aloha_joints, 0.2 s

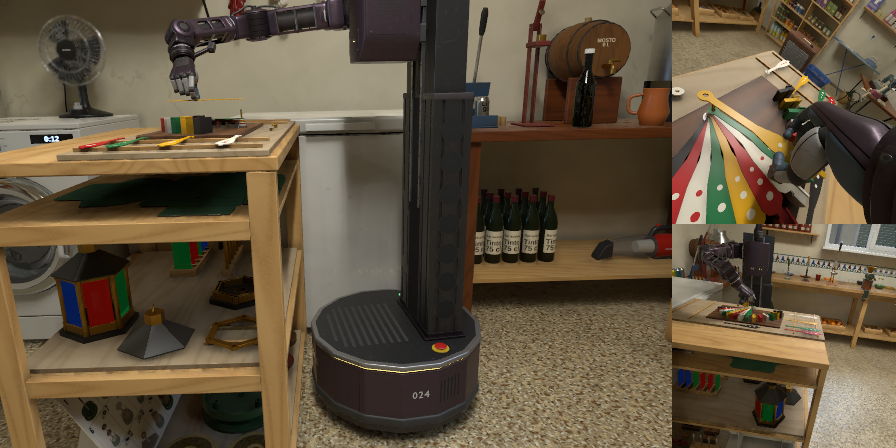R joints 86 24 -97 66 126 -63 -53, 535 -9 921, -17 1 -99, 4 100 0, 12, tips 14 21 91, 14 55 92, 5 37 58, -8 35 52, -17 34 47. Torso joints 653. Base. Camera 394 1331 944, -15 -95 -27, -99 17 -2
[1.494, 0.414, -1.689, 1.153, 2.191, -1.100, -0.933, 0.15, 0.014, 0.021, 0.091, 0.014, 0.055, 0.092, 0.005, 0.037, 0.058, -0.008, 0.035, 0.052, -0.017, 0.034, 0.047, 0.653, 0.000, 0.000, 0.000]

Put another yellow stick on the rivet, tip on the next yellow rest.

[1.464, 0.280, -1.656, 1.000, 2.198, -1.211, -1.076, 0.12, 0.014, 0.023, 0.090, 0.015, 0.051, 0.091, 0.005, 0.037, 0.059, -0.008, 0.035, 0.051, -0.017, 0.034, 0.047, 0.653, 0.000, 0.000, 0.000]
